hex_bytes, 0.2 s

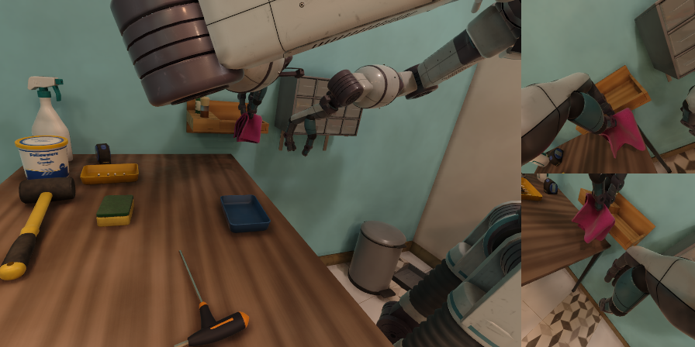R 161 240 924, -1 100 0, -71 -1 70, 41, tips 22 28 153, 30 89 155, 6 89 154. L -27 130 935, -13 94 30, 38 33 -87, 0, tips 26 -44 154, 29 -65 156, 5 -58 153. Base. Camera 356, 4 35 93, 99 -11 0

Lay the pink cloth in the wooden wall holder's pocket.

800800800800800800A8C8008008008008008008008008008246F386A81080F83DFFF800800800800800800800800800800800800
